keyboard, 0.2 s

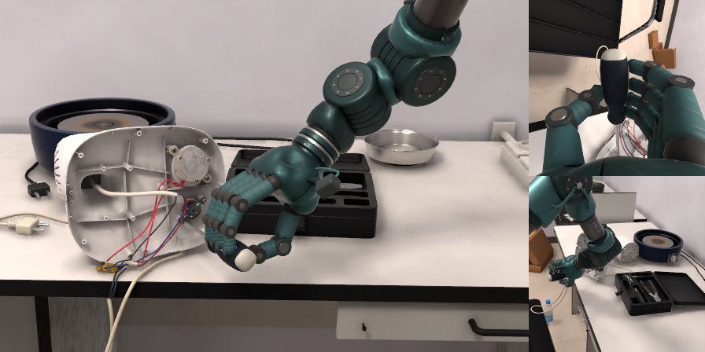R -30 422 948, -63 67 -40, -67 -73 -17, 24, tips 0 -24 145, 35 19 146, 12 19 145, -12 18 146, -35 15 146. Camera 510, 1 33 94, 100 -2 0

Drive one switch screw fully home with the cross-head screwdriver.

> i3 q1 l7 x15
